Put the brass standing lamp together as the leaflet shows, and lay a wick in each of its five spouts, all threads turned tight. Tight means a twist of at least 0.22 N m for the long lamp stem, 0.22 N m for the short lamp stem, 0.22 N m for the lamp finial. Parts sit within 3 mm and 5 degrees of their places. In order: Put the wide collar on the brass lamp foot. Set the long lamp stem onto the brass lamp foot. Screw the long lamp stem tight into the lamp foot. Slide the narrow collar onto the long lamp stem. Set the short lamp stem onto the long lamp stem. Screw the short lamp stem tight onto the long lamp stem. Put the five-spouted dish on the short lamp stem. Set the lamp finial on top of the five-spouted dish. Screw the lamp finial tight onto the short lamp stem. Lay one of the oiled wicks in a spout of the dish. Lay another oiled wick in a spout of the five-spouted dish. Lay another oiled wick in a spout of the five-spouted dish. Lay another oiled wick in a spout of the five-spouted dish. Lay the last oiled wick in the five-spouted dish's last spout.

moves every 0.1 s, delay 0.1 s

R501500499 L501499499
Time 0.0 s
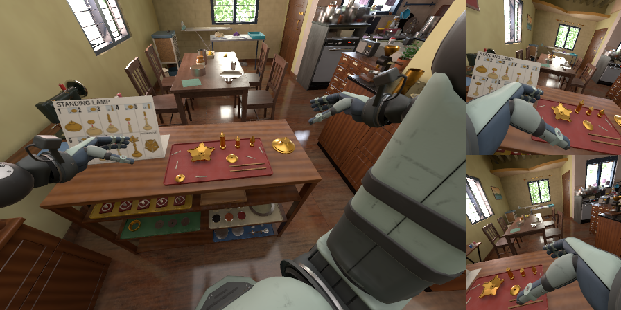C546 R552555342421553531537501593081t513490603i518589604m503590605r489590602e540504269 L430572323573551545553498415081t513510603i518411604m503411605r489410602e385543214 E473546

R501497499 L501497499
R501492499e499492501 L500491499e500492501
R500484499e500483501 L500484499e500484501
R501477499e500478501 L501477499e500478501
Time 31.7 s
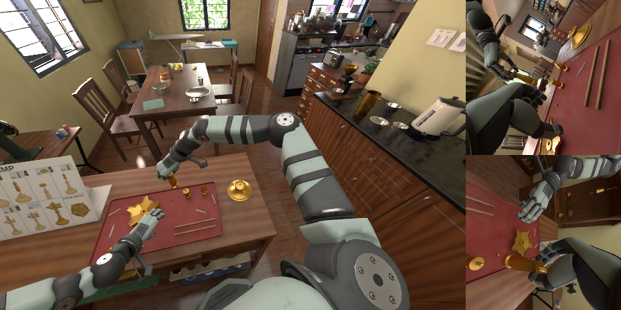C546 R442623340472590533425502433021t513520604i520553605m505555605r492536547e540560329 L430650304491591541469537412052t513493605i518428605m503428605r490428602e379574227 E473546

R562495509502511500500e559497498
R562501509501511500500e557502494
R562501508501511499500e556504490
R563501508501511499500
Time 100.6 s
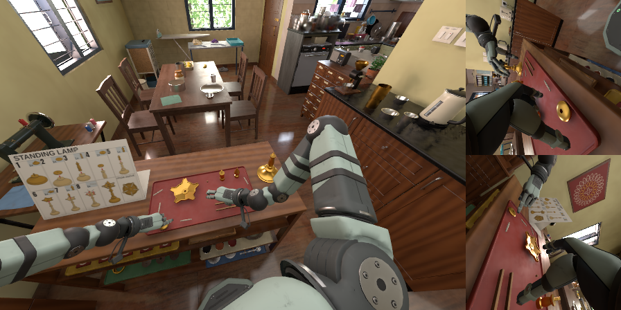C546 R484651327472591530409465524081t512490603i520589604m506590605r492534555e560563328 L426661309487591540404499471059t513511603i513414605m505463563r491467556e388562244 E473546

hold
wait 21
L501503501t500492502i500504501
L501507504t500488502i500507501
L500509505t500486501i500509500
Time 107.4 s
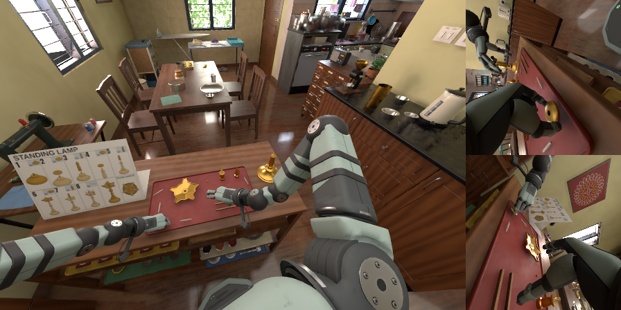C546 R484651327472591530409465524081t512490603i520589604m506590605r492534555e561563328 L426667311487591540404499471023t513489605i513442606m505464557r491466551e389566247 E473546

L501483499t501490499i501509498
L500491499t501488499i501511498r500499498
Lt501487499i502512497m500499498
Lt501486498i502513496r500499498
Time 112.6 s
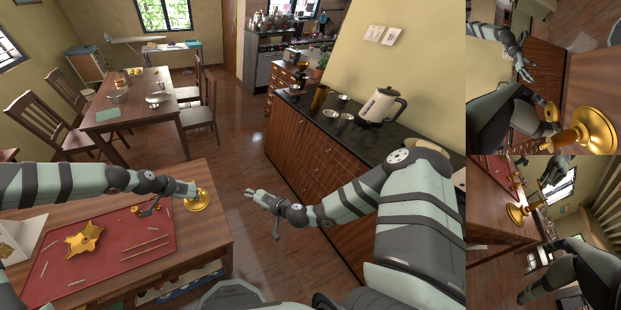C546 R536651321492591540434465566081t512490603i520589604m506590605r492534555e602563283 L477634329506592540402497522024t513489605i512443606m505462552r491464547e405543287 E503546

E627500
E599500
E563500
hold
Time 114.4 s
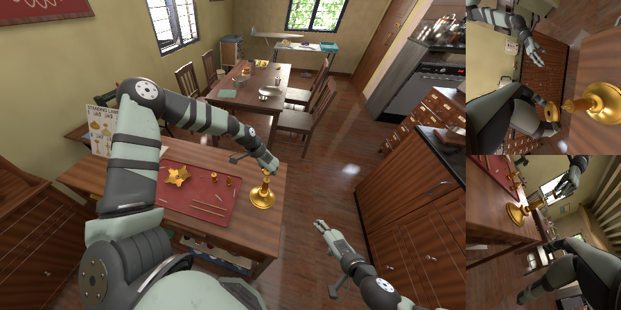C546 R577651291512591539475465590081t512490603i520589604m506590605r492534555e615563225 L536625345523592531425497566024t513489605i512443606m505462552r491464547e452541325 E533546

hold
hold
hold
hold
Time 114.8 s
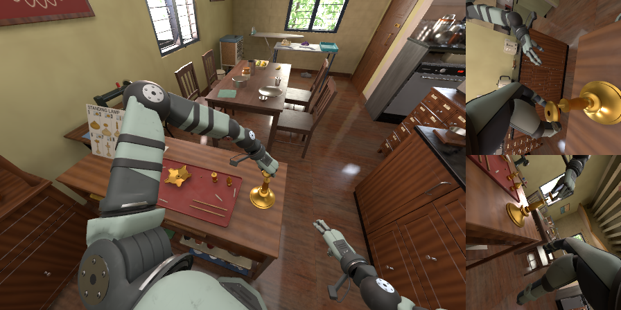C546 R577651291512591539475465590081t512490603i520589604m506590605r492534555e615563225 L536628345523592532425496566024t513489605i512443606m505462552r491464547e453542326 E533546

hold
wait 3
L501500494
L502502490501499501500
L502501492
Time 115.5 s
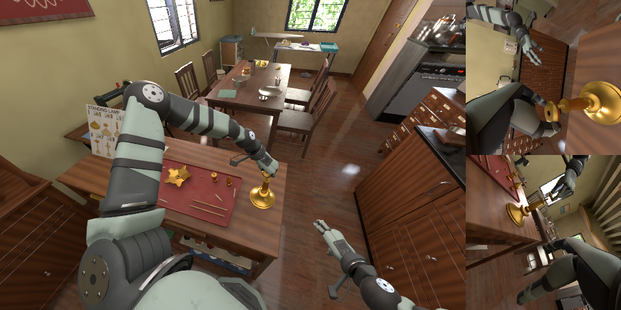C546 R577651291512591539475465590081t512490603i520589604m506590605r492534555e616563225 L537628344523592532425496566024t513489605i512443606m505462552r491464547e454542326 E533546

L501499496500500500500
hold
hold
L498502500
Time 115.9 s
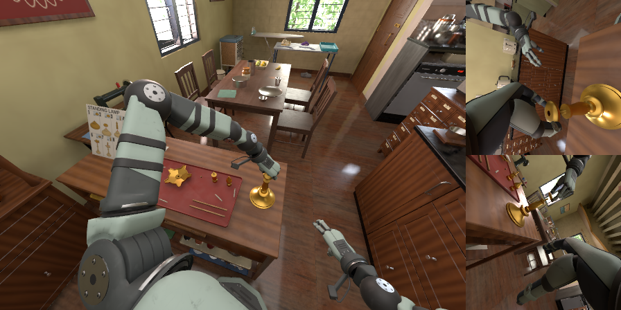C546 R577651291512591539475465590081t512490603i520589604m506590605r492534555e615563225 L537628343522592532424496565024t513489605i512443606m505462552r491464547e454542326 E533546

L498504500
L499505499
L499506499
L499507499
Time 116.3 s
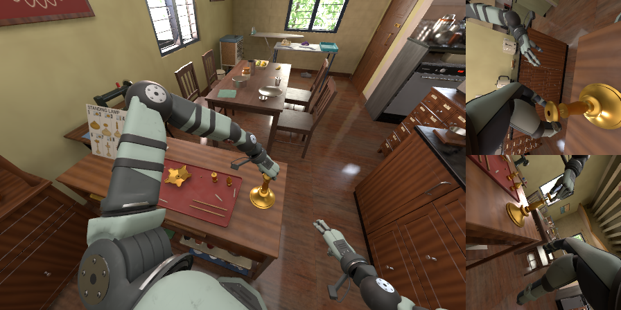C546 R577651291512591539475465590081t512490603i520589604m506590605r492534555e616563225 L537630343523592532424496565024t513489605i512443606m505462552r491464547e454543326 E533546

L499508499
L499508498
L499508498t500489499i501510498
L499505499t500496500i500504500
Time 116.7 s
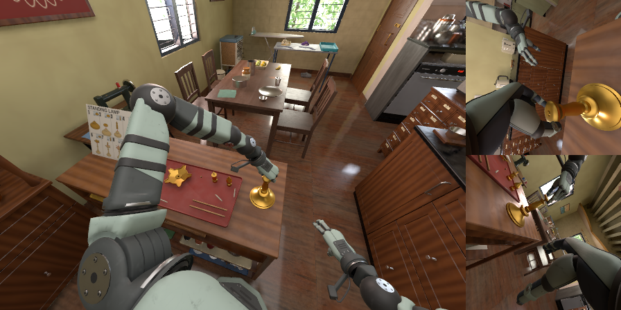C546 R577651291512591539475465590081t512490603i520589604m506590605r492534555e615563225 L537634343523592532424496565024t513489605i512443606m505462552r491464547e455545327 E533546

Lt500501500i500500499
Li500500499
Lt500501500i500499500
Lt500501500i500499500
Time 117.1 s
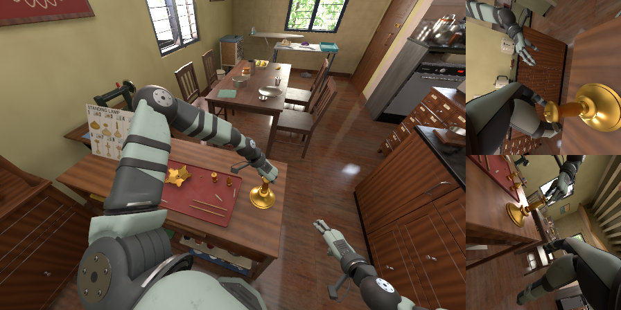C546 R577651291512591539475465590081t512490603i520589604m506590605r492534555e615563225 L537635343523592532424496565026t513490605i512441605m505462552r491464547e456545328 E533546

Lt500503500i500497500
Lt500505500i501493500m500501503r500501502
Lt500507500i501488500m500501505r500501504
Lr500501504
Lt500502500m500500505r500501505
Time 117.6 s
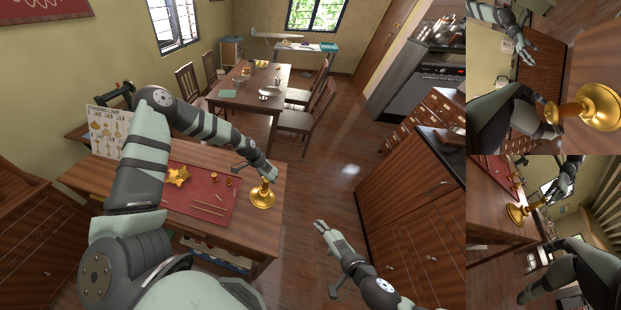C546 R577651291512591539475465590081t512490603i520589604m506590605r492534555e615563225 L537635343523592532424496565037t513496605i513431606m505463556r491465550e456545328 E533546

Lt500499500m500500505r500501504
Lt500498500r500501504
Lt500497500m500500503
hold
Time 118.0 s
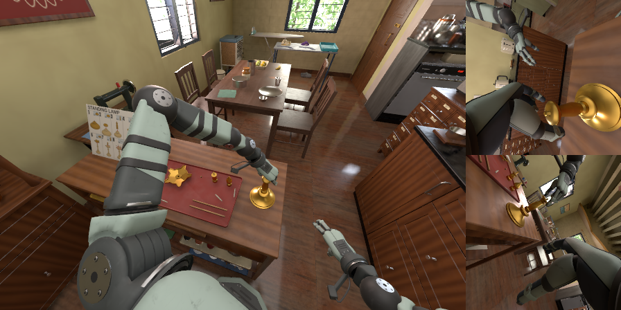C546 R577651291512591539475465590081t512490603i520589604m506590605r492534555e615563225 L537635343523592532424496565038t513496605i513428606m505463561r491466555e456545328 E533546

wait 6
Ri499500500r500499504
Rm499500500r499500521
Ri498500500m498500500r498522542
Rr498546542
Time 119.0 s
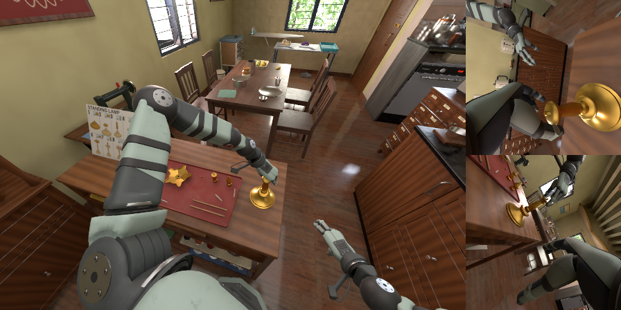C546 R577651291512591539475465590081t512490603i519589604m505590605r491535579e615563225 L537635343523592532424496565037t513495605i513428606m505463562r491466556e456545328 E533546

Rr499554524
hold
Rr500516498
Rr500506498
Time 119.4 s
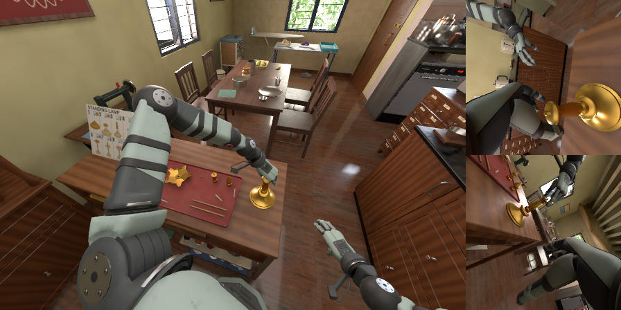C546 R577651291512591539475465590081t512490603i518589604m504590605r490587603e615563225 L537635343523592532424496565037t513495605i513428606m505463562r491466556e456545328 E533546

R498499502499501503500t500503501i500497501m500497500r500498499 L499493499
R496498507498504510500t500506501i500493501m500493500r500494500 L499482499e494494497
R493497513496506516500t500509501i500490501m500490500r500490500 L491474502500499500500t500504500i500495500
R491497516495508521500t500511500i500490500m500489500r500489500 L477473505500497500500t500508500i500491500
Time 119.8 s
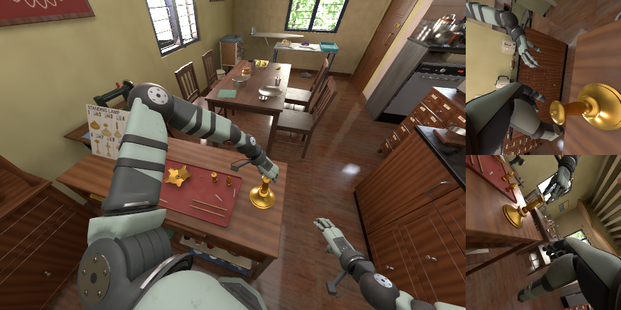C546 R575651293505593537482465592078t513494604i518584605m504585605r490584602e615562226 L537630343523592532424496565037t513495605i513428606m505463562r491466556e454544327 E533546

R490497517494509523500t500511500i500490500m500489500r500490500 L462476510500494499500t500511500i500489500
R491498516494509523500t500504500i500498500m500499500r500495500 L451482514500491498500t500511499i500489499
R490498517495509524500t500512500i500493500m500496500r500497500 L446494518500489498500t500508498i500492498
R488498520497509527500t500503500i500498500 L448510521500488499500
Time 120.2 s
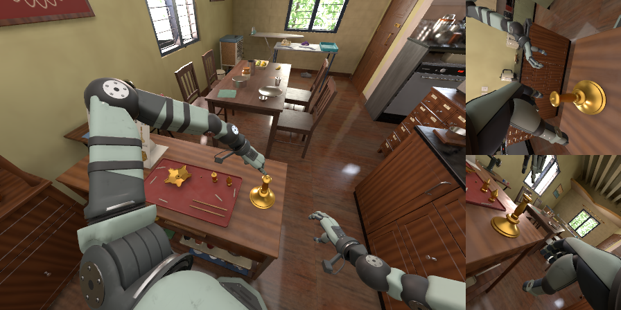C546 R571650300478593529504471596058t513504605i518575605m504576605r490574602e612558231 L520622348521591535418497557056t513507604i513414605m505463562r491466556e439539322 E533546

R487498523499510529500t500505500i500498500m500498500 L450522523500486499500e463521495
R488499524500511531500t500497500m500498500 L451527523500483499500e464526495
R488499522502512532500t500498500 L451528522500483499500t500501500e465526492
R487499521504512532500 L450527520501484499500
